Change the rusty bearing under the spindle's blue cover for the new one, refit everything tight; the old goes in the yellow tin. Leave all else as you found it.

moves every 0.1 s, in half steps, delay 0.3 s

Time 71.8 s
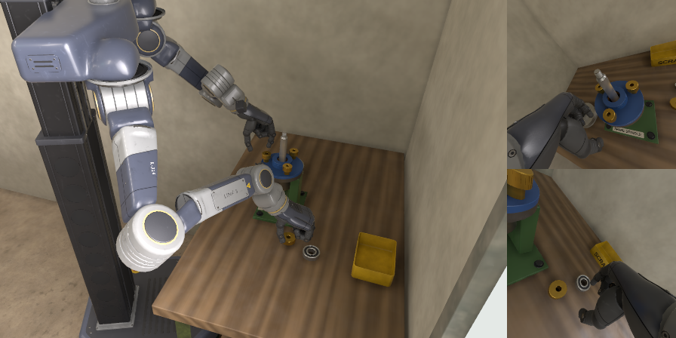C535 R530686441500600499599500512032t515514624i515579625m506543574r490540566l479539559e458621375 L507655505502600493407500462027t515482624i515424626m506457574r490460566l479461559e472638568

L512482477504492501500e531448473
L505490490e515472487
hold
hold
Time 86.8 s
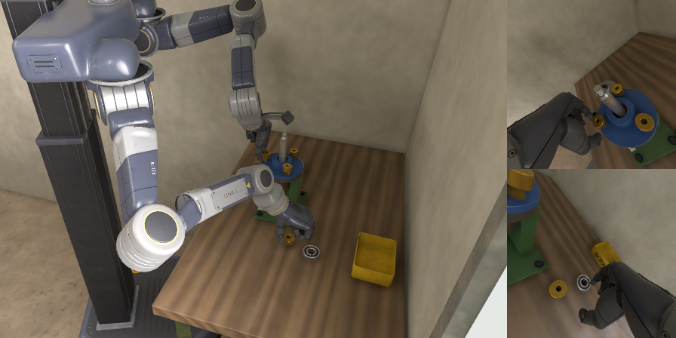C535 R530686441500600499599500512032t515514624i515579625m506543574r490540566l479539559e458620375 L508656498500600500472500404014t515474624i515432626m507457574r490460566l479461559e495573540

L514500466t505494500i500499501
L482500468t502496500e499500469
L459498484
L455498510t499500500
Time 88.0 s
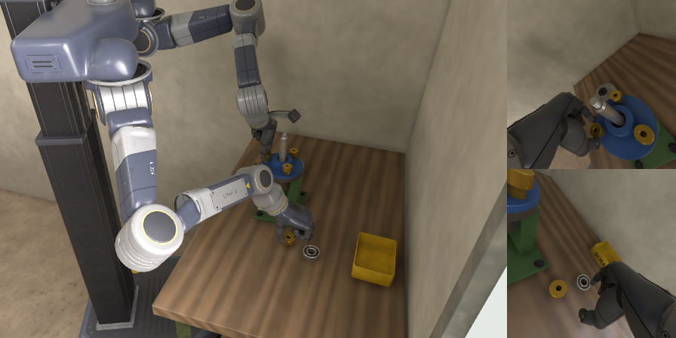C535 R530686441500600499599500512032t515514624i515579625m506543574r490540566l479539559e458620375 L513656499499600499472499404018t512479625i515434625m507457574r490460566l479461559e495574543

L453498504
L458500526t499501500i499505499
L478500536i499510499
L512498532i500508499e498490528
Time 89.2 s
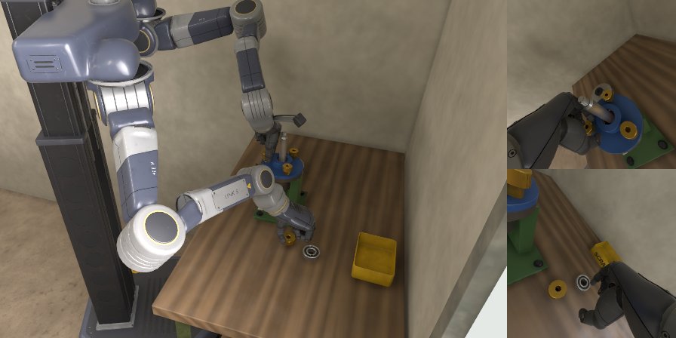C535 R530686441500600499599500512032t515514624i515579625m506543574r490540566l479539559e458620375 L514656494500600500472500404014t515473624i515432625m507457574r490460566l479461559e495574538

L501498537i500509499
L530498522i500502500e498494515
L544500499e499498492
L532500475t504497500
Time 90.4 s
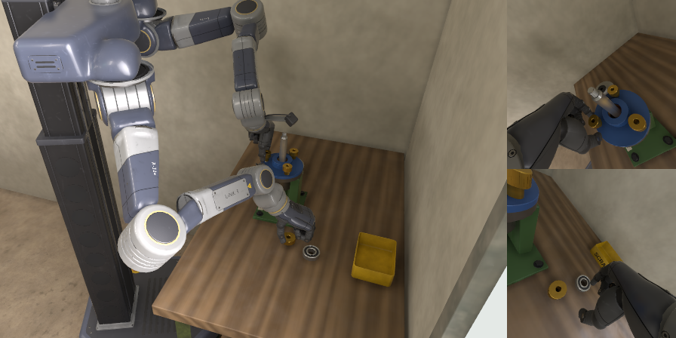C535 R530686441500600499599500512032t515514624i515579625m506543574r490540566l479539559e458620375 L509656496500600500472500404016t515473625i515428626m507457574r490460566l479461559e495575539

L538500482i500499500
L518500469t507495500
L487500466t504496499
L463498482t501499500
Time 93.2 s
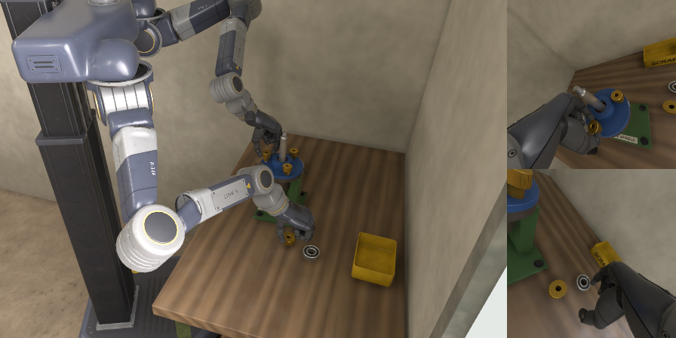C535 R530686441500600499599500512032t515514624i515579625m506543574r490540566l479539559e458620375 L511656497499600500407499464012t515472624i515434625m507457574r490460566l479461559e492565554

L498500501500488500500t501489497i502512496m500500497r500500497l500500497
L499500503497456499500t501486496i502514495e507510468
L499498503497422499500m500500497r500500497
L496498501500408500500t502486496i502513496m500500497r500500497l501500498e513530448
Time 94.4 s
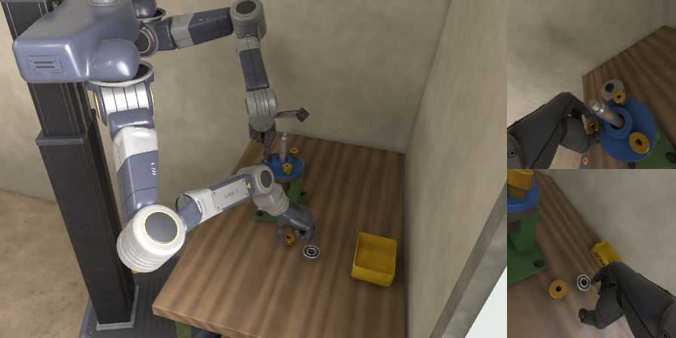C535 R530686441500600499599500512032t515514624i515579625m506543574r490540566l479539559e458621375 L511656497500600500493500400009t515470624i515436625m507456566r491460558l479460553e495575538

L496498501500516500500t499500500i500499500m500500501r501501501l500500501
L498498501500548500500t500501500i500498500e496478508
L498500501500580500500t499503500i500498500
L499498503500594500500t499504500i500498500e492464534
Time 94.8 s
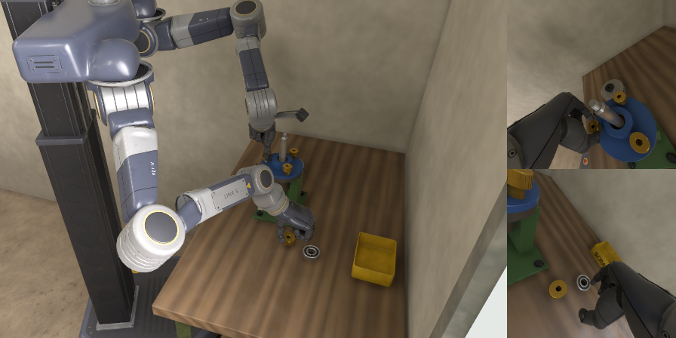C535 R530686441500600499599500512032t515514624i515579625m506543574r490540566l479539559e458620375 L511656497500600500491500400009t516470624i515436625m507456564r490459557l479460552e495575538

L499498503500596500500
L499498503500594500500i500499500m500500501e487466552
L496500501500586500500t500501500i500499500m500500504r499500502l501501502
L496498501500554500500m499500506r499499505l500501504
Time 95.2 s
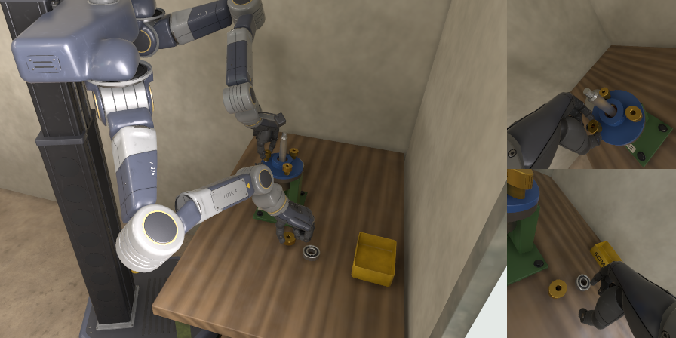C535 R530686441500600499599500512032t515514624i515579625m506543574r490540566l479539559e458620375 L511656497499600500436500423014t515474624i515432626m507456565r491460558l478460553e494569543

Lm499500503
Lm500500502r500500504l500500503
L498500501m500500502r500500502
Lt500497500i500505500m500500504r500500503l501500503
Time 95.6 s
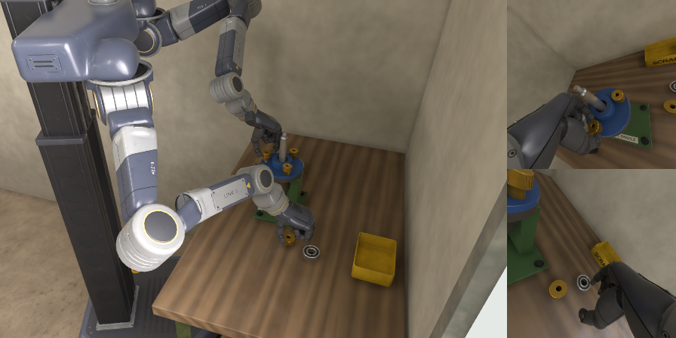C535 R530686441500600499599500512032t515514624i515579625m506543574r490540566l479539559e458620375 L511656497499600501407499464016t515475624i515431626m506457570r490460562l479461556e492564553

Lt500496500i500506500
L499498503497498499500i500506500
Lt500496500i500501499e497494497
L496500501500498500500t501497499i501506498l500500499
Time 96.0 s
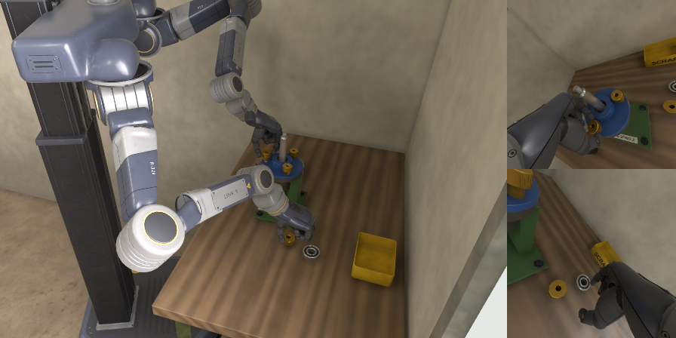C535 R530686441500600499599500512032t515514624i515579625m506543574r490540566l479539559e458620375 L511656497499600500407499464014t515474624i515433626m506457573r490460565l479461559e492564553

L496500501500496500500t501492498i502511497m500500498r500500497l500500498
L498498501500488500500t501487496i502516495m500500497l500500497
L498498501500456500500m500500497r500500497
L498498501500422500500i502515496m500500497r500500497l501500497e515530449
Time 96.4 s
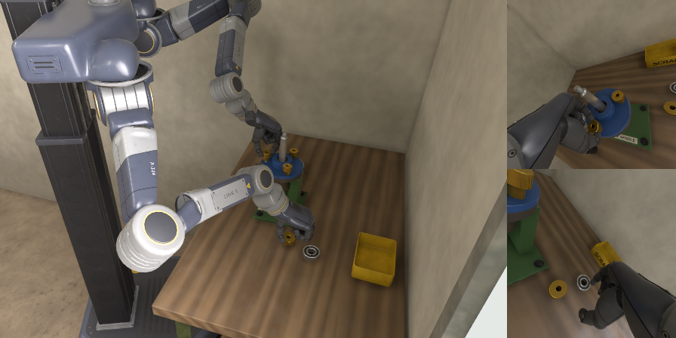C535 R530686441500600499599500512032t515514624i515579625m506543574r490540566l479539559e458621375 L511656497500600500407500462011t515472624i515434625m506456574r490460566l479461560e491563553

L496498501500408500500t502489497i502512497m500500497r500500497
L496498501500406500500t502494499i501507499m500500497r500500497l501499498e511534455
L496498501500406500500t503493498i501509497m500500497r500500497l500500498
L496500501500412500500t503491498i501511497m500500497l500500498e506532473
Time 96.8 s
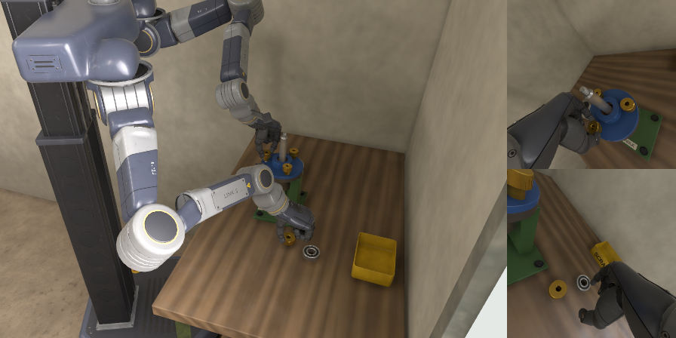C535 R530686441500600499599500512032t515514624i515579625m506543574r490540566l479539559e458620375 L512656497500600500431499428010t514471624i515436625m506456570r490460562l479461556e493566547

L496500501500448500500t503490497i502513496m500500497r500499497l500500498
L496498501500484500500t502488497i502514496m500500497l500499498
Lt502490497i502512496m500500497
Lt502489497i501514496m500499498r499499499l500499499
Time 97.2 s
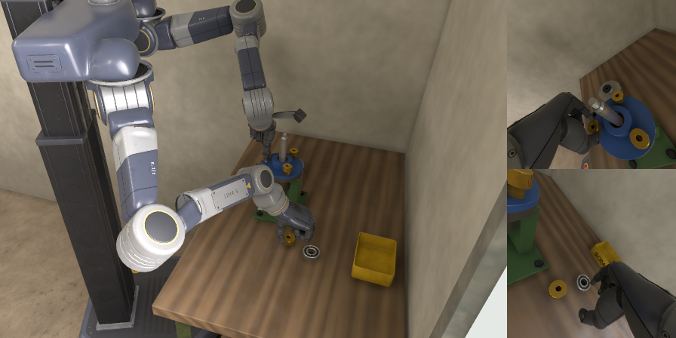C535 R530686441500600499599500512032t515514624i515579625m506543574r490540566l479539559e458620375 L512656497500600500490500400010t515471624i515436625m507456567r490460559l479460553e495574539

Lt502491498i501511497
L498500501500504500500t500497499i500504499m500500501r500499500
L498500501500516500500t499501500i500499500r501501500l500501501
L498500501498548501500t499502500i500498500
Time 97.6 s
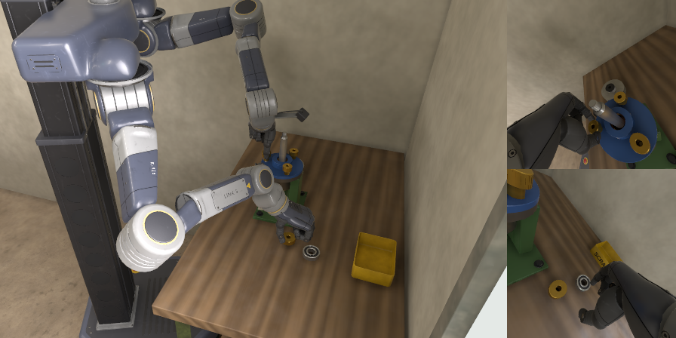C535 R530686441500600499599500512032t515514624i515579625m506543574r490540566l479539559e458620375 L511656497500600500493500400010t515471624i515436625m507456563r490459557l479459552e495575538

L498498501498578501500t500503500i501497500e493468525
L499498503499592498500t500503500
L499498503499594498500t500501500e489466539
L496498501500594500500i500499500m500501502r500500502l501500501
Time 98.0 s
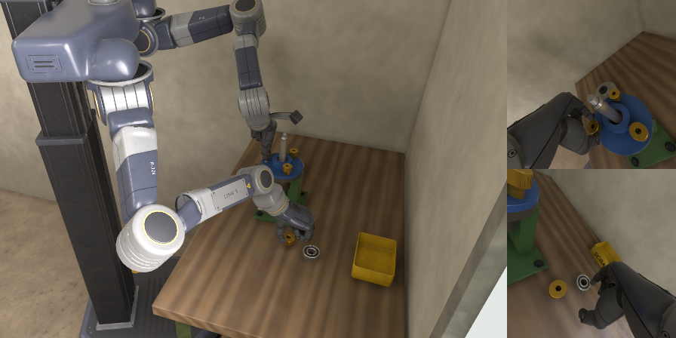C535 R530686441500600499599500512032t515514624i515579625m506543574r490540566l479539559e458620375 L511656497499600499468499405013t515472624i515433626m507456564r491459557l478460552e495573539

L496498501500588500500t500501500m500501506l500500502e485470557
L497498503500554500500i499499500m500500506r499500505l501501505
Lm500500506
Lt500501501m500500502l500501504
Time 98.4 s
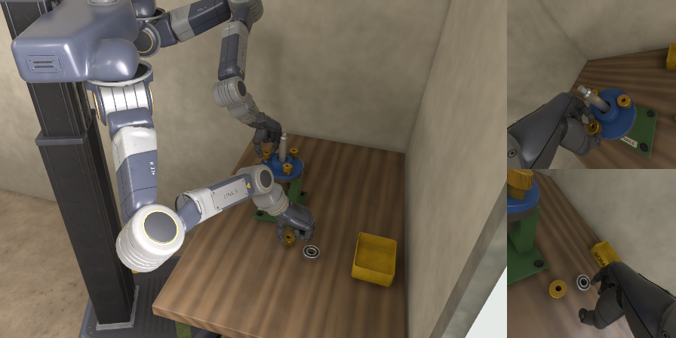C535 R530686441500600499599500512032t515514624i515579625m506543574r490540566l479539559e458620375 L511656497499600500413499450015t515474624i516432626m507457565r491460558l479460553e493565549

Lm500500502r500500502l500500502
L498500501t500497501i500505500m499500503r500500504l500500502
Lt500494500
L499500503500498500500t500494500i500506500r500500502
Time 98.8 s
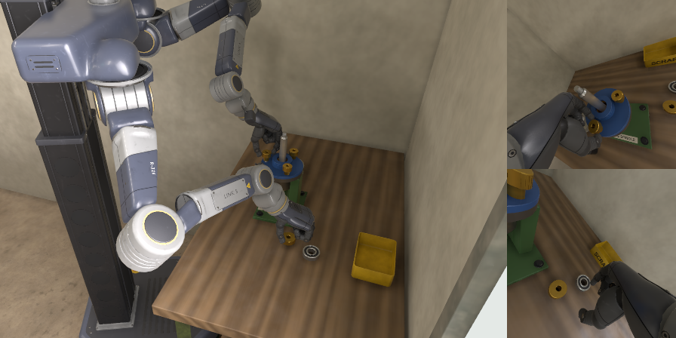C535 R530686441500600499599500512032t515514624i515579625m506543574r490540566l479539559e458620375 L511655497499600500407499464017t515476624i515431626m507457572r490460563l479461558e491563553

L499500503500496500500t500494500i500506500
Lt500497499i500504499m500499500
L498500501499496498500t501492497i501509497m500499498r500500498l500500498
L498500501499488498500t502487495i503514495m500500497r500500497l501500497
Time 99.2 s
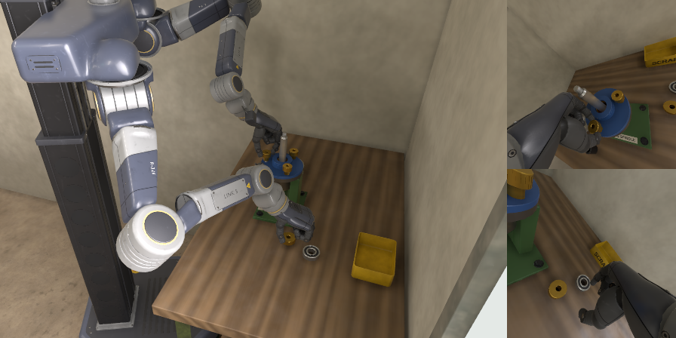C535 R530686441500600499599500512032t515514624i515579625m506543574r490540566l479539559e458620375 L511656497499600500407499463011t515472625i515435626m506457574r490460566l479461560e492563553

L498498501500456500500t502485495i502515495m500500497e509512470
L498498501500424500500t502485496m500500497r500500497l501499497
L498498501500410500500m500500497r500500497e513532448
L497498503500406500500t506486496i502513496m500500497l501500498
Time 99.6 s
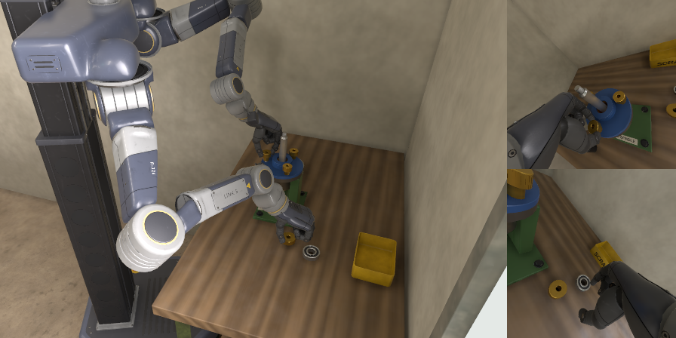C535 R530686441500600499599500512032t515514624i515579625m506543574r490540566l479539559e458620375 L511656497500600500411500454009t514471624i516437625m506456572r490460564l479461557e492564552

L495498504500404500500t511486497m500500497r500500497l500500498e508534464
L492498502500412500500
L494498500500446500500t516485497m500500497r500499497l500500498
L502498499498480501500
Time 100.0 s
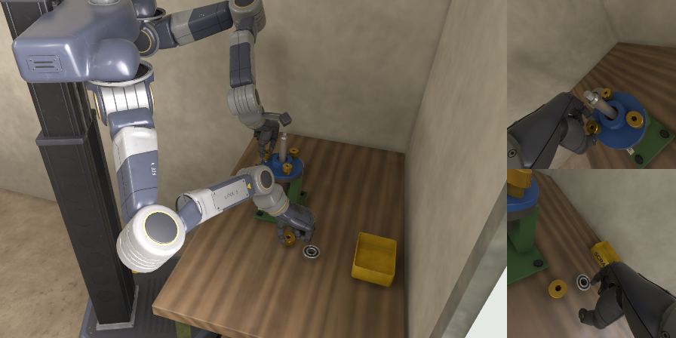C535 R530686441500600499599500512032t515514624i515579625m506543574r490540566l479539559e458620375 L512656497500600500460500408008t506470623i517437625m506456569r490460561l479460555e495570542

Lt515487496m500500497r500499498l500499498
L504498499499500498500
hold
L498500501500500500500t515486497m500499498r499499499l500499499
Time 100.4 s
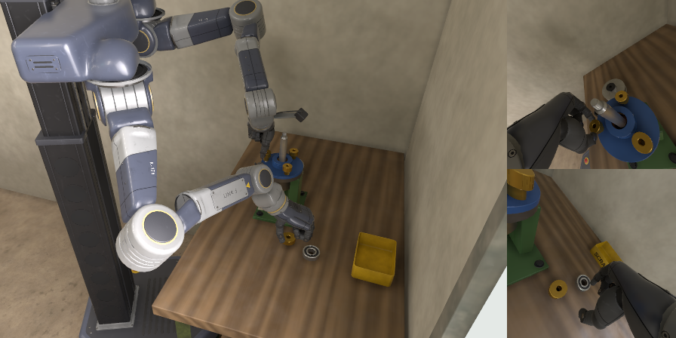C535 R530686441500600499599500512032t515514624i515579625m506543574r490540566l479539559e458621375 L511656498499600500493500400007t507469623i516437625m506456566r490459558l479461553e495575538

hold
hold
L507498502
hold
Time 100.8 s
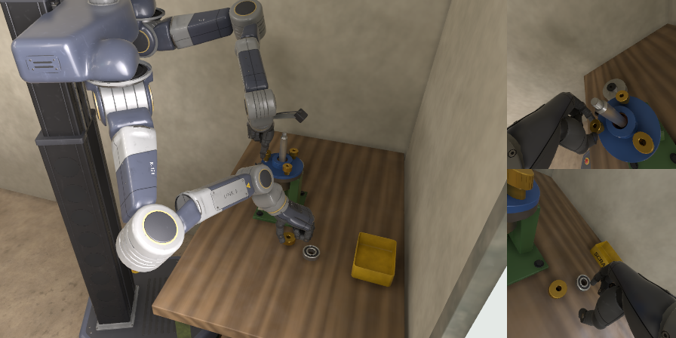C535 R530686441500600499599500512032t515514624i515579625m506543574r490540566l479539559e458620375 L510656498498600501493501400007t510468623i516437625m506455563r490458556l478459551e495575538

hold
L513498500497506497500t508492498i501509498r500499500
L515496500497516497500t503497499i500503499
L515496500499546496500t500501500i500499500r500501500
L513498500499580496500t500502500i500499500r500501500e494468521
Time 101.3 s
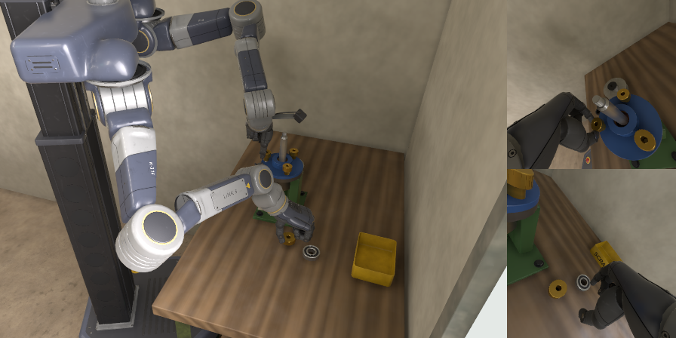C535 R530686441500600499599500512032t515514624i515579625m506543574r490540566l479539559e458621375 L509656497498600501493501400006t513467624i516438625m506455562r490458556l478459551e495576538

L508498499497594499500t501503500i501499499e491462532
L502498499499598498500t502503500i501499499e489462545
L497498503499598498500
L495498504500588500500t501501500i500498500e485468557
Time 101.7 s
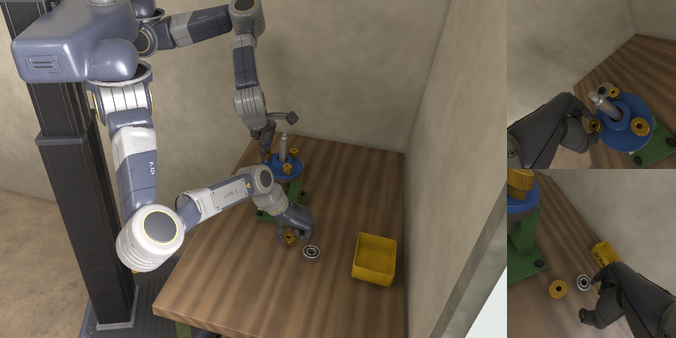C535 R530686441500600499599500512032t515514624i515579625m506543574r490540566l479539559e458620375 L511656497499600500461500408011t511470624i515434626m506455562r490458556l478459551e495572541

L494498502500554500500i500500501
hold
L500500500500502500500t500501500m500501503r500501502l500501501
Lt501502500i500499500m500501507r500501506l500501503
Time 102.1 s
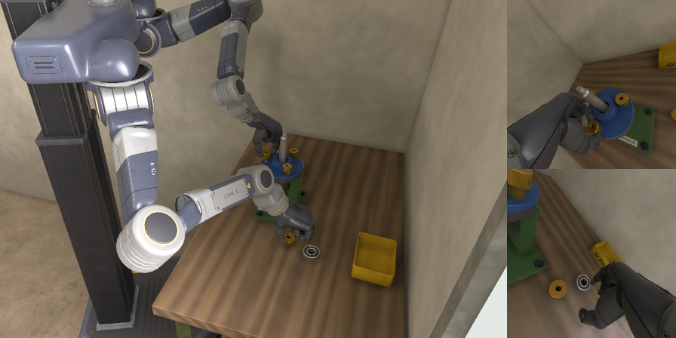C535 R530686441500600499599500512032t515514624i515579625m506543574r490540566l479539559e458620375 L512656497499600500410499457014t513473624i516433625m506455562r490458556l478459551e492564552

Lm500501509l501503504
L497498503m500500506l501501506
Li499499500m500499503r500500502
L497498503m500500502r500500502
